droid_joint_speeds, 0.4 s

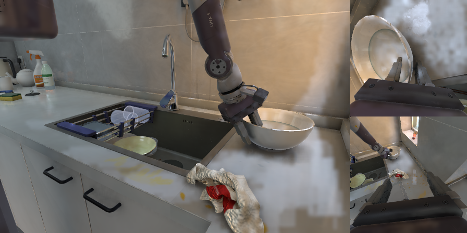R joints -10 2 56 105 113 52 11, 400 40 1150, 33 80 -50, 94 -32 10, 94. L joints 50 53 59 49 145 10 -56, 393 547 863, 38 29 -88, -57 -67 -47, 36. Torso joints 876. Camera 490 -2 1097, -51 80 -33, 84 54 -1

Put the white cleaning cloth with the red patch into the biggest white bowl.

[0.00, 0.00, 0.00, 0.00, 0.00, 0.00, 0.00, 0.00, 0.03, -0.63, 0.35, 0.33, 0.04, 0.05, -0.06, 0.62, 0.000]
